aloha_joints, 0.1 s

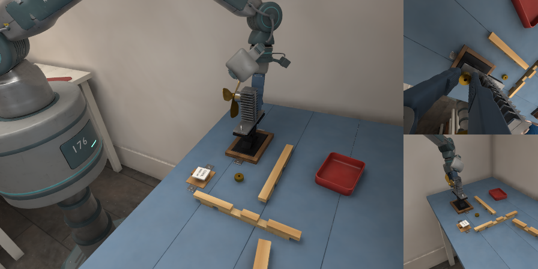R joints -22 62 65 -13 62 -151, 666 207 925, -6 -23 -97, 0 -97 23, 22. Torso joints 278. Base. Camera 733 -509 1340, -28 77 -58, 96 25 -12
[-0.386, 1.075, 1.139, -0.220, 1.085, -2.629, 0.24, 0.278, 0.000, 0.000, 0.000]

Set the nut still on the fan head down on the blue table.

[-0.386, 1.072, 1.139, -0.217, 1.091, -2.635, 0.10, 0.278, 0.000, 0.000, 0.000]
